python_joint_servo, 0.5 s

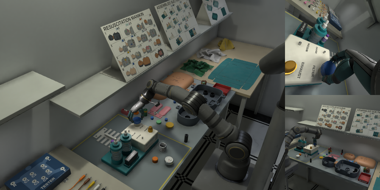R joints -10 51 -36 66 68 70 -94, 611 5 124, 0 0 -100, 55 83 0, 42, tips 13 9 105, 20 64 105, 5 64 105. Torso joints 515. Base. Camera -68 885 1018, 49 -68 -55, -81 -58 0
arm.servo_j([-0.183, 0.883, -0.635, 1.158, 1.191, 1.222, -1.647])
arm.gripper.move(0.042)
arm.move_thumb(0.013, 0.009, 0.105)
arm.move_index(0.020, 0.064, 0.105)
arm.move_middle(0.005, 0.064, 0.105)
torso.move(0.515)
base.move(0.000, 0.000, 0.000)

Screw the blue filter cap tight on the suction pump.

arm.servo_j([-0.782, 0.831, -1.085, 1.593, 1.066, 0.602, -0.456])
arm.gripper.move(0.024)
arm.move_thumb(0.014, 0.027, 0.102)
arm.move_index(0.019, 0.054, 0.104)
arm.move_middle(0.005, 0.054, 0.103)
